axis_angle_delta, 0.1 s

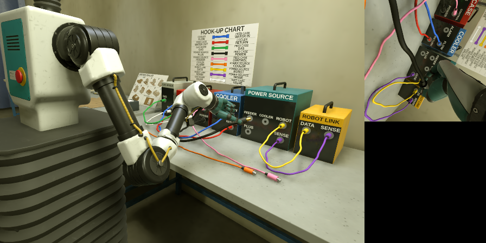R 479 -427 157, 39 -82 -42, 85 49 -18, 9, tips 15 30 124, 15 64 126, 7 45 62, -10 43 56, -22 42 51. Base. Camera -302 -687 377, 80 54 -28, 57 -82 3

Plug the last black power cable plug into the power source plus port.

position: 0.0 0.2 0.1; rotation: 0.14 0.82 0.56 0.1; gripper: 0.0; thumb: 0.4 3.4 -1.6; index: 0.7 -3.6 -1.7; middle: 0.0 0.0 0.0; ring: 0.0 -0.1 0.0; little: 0.1 0.0 0.1
base: 1.1 -1.1 2.3
